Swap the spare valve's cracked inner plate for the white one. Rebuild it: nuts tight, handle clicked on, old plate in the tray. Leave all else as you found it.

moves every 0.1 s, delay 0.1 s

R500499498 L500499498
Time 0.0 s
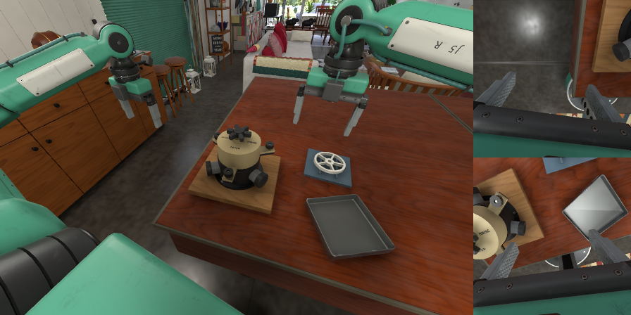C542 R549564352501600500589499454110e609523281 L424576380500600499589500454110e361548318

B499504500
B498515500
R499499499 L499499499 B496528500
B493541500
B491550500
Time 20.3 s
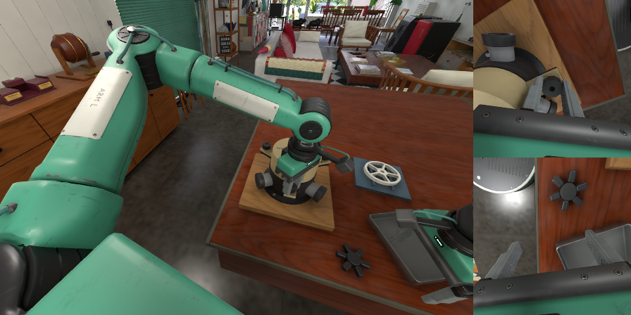C542 R587607286500600500508500600100e650534220 L534602334500600500427500432029e447525358

L499500499500445500500
L499500499499445500500e503487495
L499500499499446500500
L499500499499446500500e503487494
R499499500 L499500499499445500500
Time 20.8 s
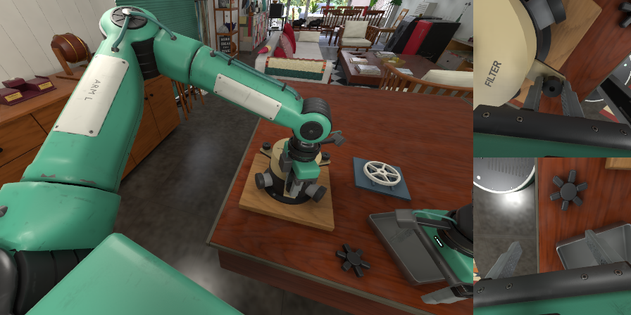C542 R587607286500600500508500600100e650534220 L534602334500600500521500402029e448518355

L499500499500444500500e504486493
L499500499500445500500
L499500499499445500500e505485491
L499500499499445500500
L499500499500445500500e507483489
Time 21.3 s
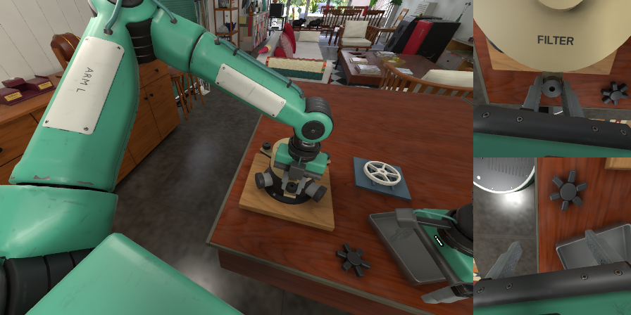C542 R587607286500600500508500600100e649534220 L534602334499600500595501469029e451509351

L499500499500445500500
L499500499500445500500e509482487
L498500499500458500500
L498500499500480500500
hold
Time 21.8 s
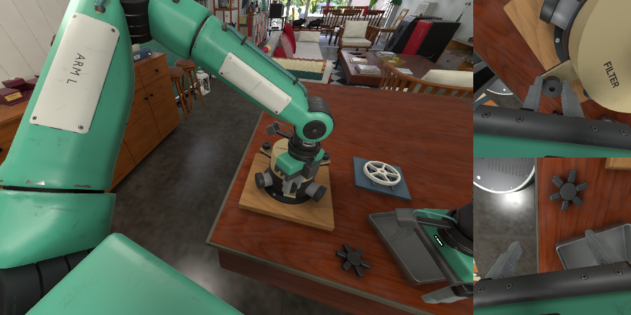C542 R587607286500600500508500600100e649534220 L534602334500600500583500555028e454500344

hold
L499500499500500500510
hold
hold
hold
L498499500500505500500
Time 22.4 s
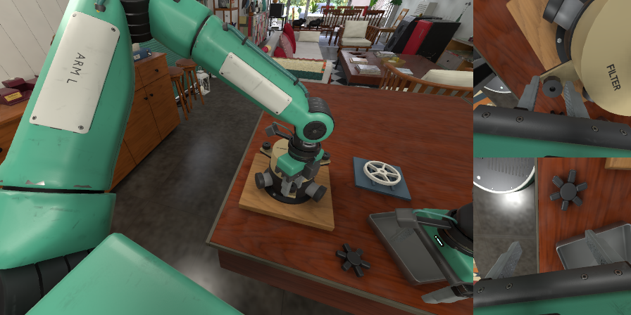C542 R587607286500600500508500600100e649534220 L534602334499600500582501557038e455499344

L498499500500524499500e496509507
L499499499500544499500
L499499499501553500500
L499500500501554500500e495520513
L499499500500555500500
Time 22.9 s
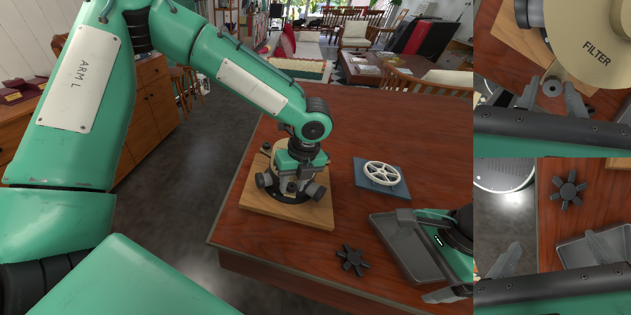C542 R587607286500600500508500600100e649534220 L534602334500600500600500504038e452505348

L499499499500555500500e495518511
L499500499500555500500
L499499499500555500500e497517509
L499499500500555500500
L499499500501555500500e498515507
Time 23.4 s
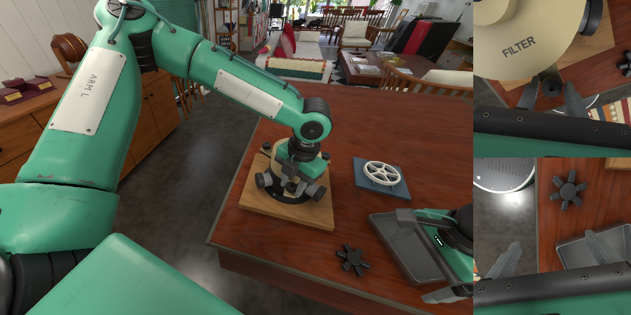C542 R587607286500600500508500600100e649534220 L534602334500600500554500416038e449515354

L499500499501555500500
L499499499500554500500e498514506
L499499500500555500500
L499499500500555500500e498513506
L499500499500555499500
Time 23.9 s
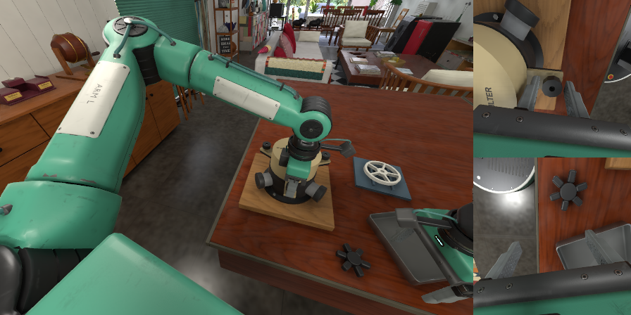C542 R587607286500600500508500600100e649534220 L534602334500600500455500411038e447523357

L499500499501555499500e499512504
L499500499501555500500
L499499499501555500500e499512504
L499499500500554500500
L499499500500554500500e500510503
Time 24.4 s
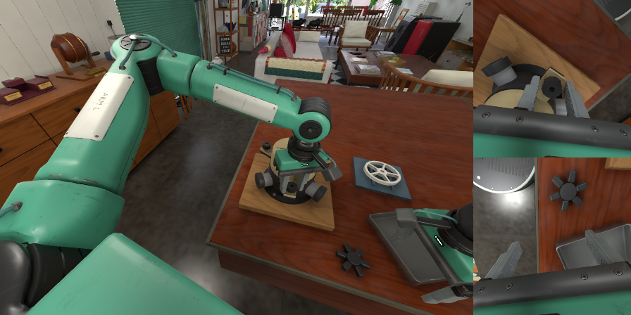C542 R587607286500600500508500600100e649534220 L534602334500600500400500494038e446529359

L499499499500555500500
L499500499501555500500e500510503
L499500499501555499500
L499499499500551499500e500509502
L499499500500532500500
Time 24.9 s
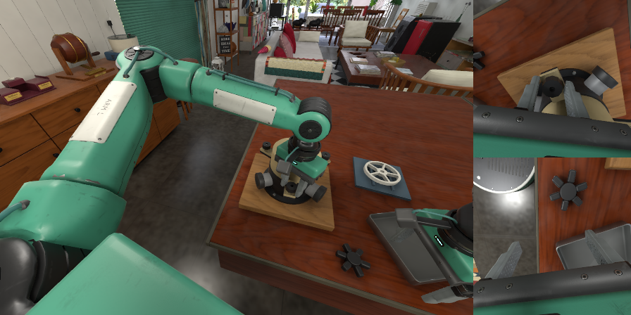C542 R587607286500600500508500600100e649534220 L534602334500600500444500583038e446535361

L499499500500512500500
hold
hold
L499499499500499500461
hold
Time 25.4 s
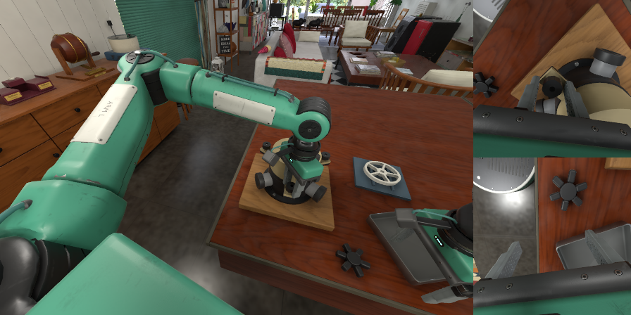C542 R587607286500600500508500600100e649534220 L534602334500600500470500595038e446536361

hold
hold
L499499499500496500500
L499499499500477500500
L499499499500456500500e501493498
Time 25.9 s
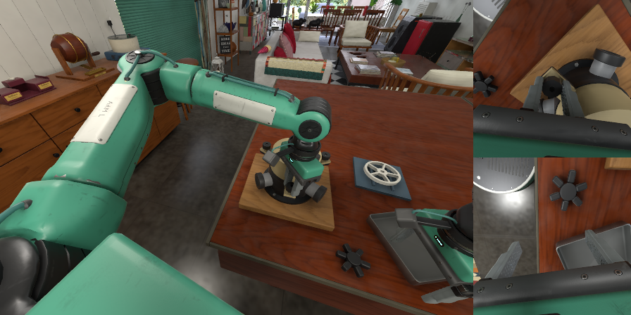C542 R587607286500600500508500600100e649534220 L534602334500600500468500595028e446536361

L499499499500447500500
L499499499500445500500e501491498
L499499499499445500500
L499499499499445500500e501490497
L499499499500445500500
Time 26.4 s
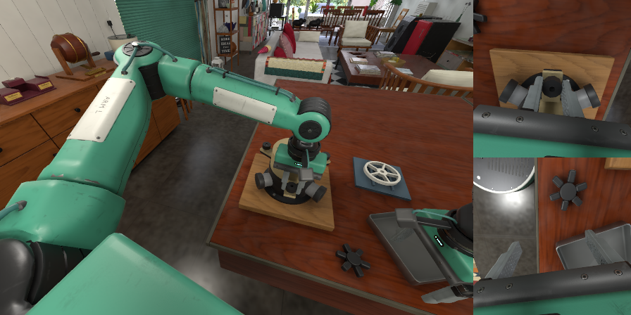C542 R587607286500600500508500600100e649534220 L534602334500600500404500529028e446532360

L499499499500445500500e502490497
L499499499500445500500
L499499499500445500500e502488496
L499499499499445500500
L499499499499445500500e502488495
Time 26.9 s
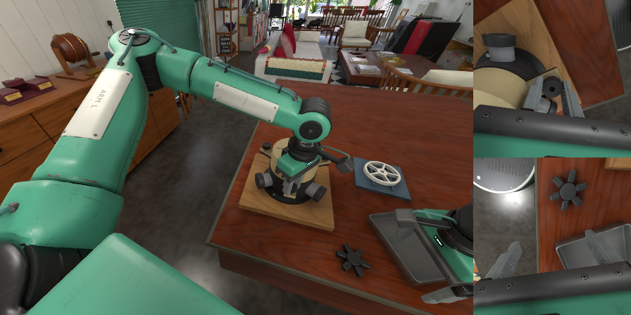C542 R587607286500600500508500600100e649534220 L534602334500600500426500432028e447525358

L499499499500445500500
L499499499500445500500e503488495
L499500499499445500500e503487495
L499500499499445500500
L498500499499445500500e503486493
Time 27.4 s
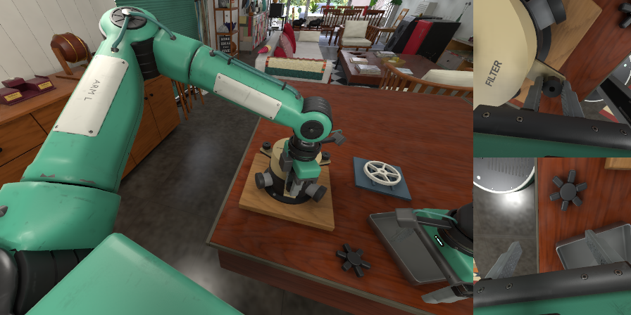C542 R587607286500600500508500600100e649534220 L534602334500600500521501402028e449517355

L498500499499445500500
L499500499500445500500
L499500499500445500500e506485491
L499500499500445499500
L499500499500445500500e507483489
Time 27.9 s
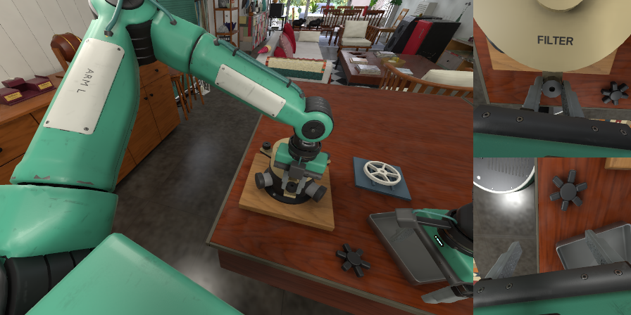C542 R587607286500600500508500600100e650534220 L534601334499600500595501469028e451509350

L498500499499445500500
L499500499500449499500e508483488
L499500499500468500500
L499500499500489500500
hold
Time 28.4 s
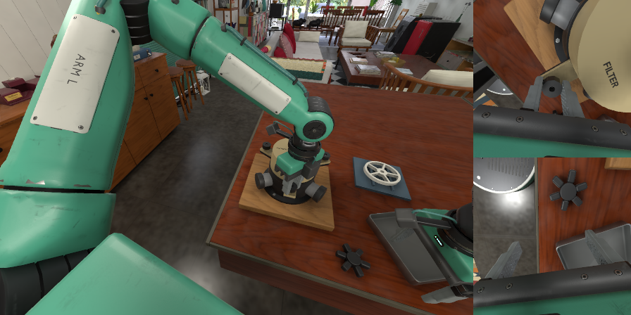C542 R587607286500600500508500600100e649534220 L534602334499600500584500555028e454500344

L499500499500500500500
hold
L499500499500501500510
hold
hold
